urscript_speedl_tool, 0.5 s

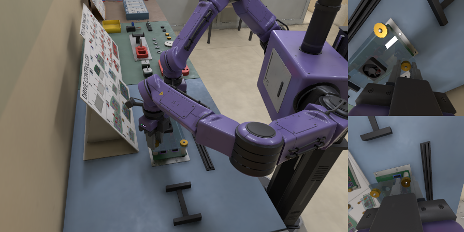R 10 621 793, 0 100 0, 99 0 17, 25. L -47 621 608, 0 100 0, -61 0 -79, 27. Base. Camera 696, 2 64 77, 100 -3 0

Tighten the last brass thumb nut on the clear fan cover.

speedl(in_tool([-0.001, 0.000, 0.000, -0.01, 0.00, -2.07]), a=5) # right
rq_move(146) # right
speedl(in_tool([0.000, 0.000, 0.000, 0.00, 0.00, -2.06]), a=5) # left
rq_move(162) # left
set_base([0.000, 0.000, 0.000])
